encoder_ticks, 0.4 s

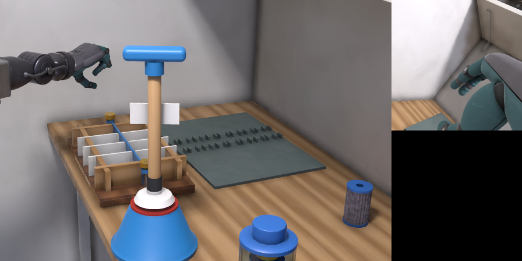R joints -37 87 16 -3 -6 4, 611 442 207, 55 42 -72, 58 42 69, 50, tips 15 15 122, 24 80 123, 7 80 123, -8 31 78, -18 32 70. Torso joints 622. Base. Camera 329 -1124 683, 30 88 -37, 95 -32 2
1628,3034,16,2017,1983,2088,50,15,15,122,24,80,123,7,80,123,-8,31,78,-18,32,70,622,0,0,2048

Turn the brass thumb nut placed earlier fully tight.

done
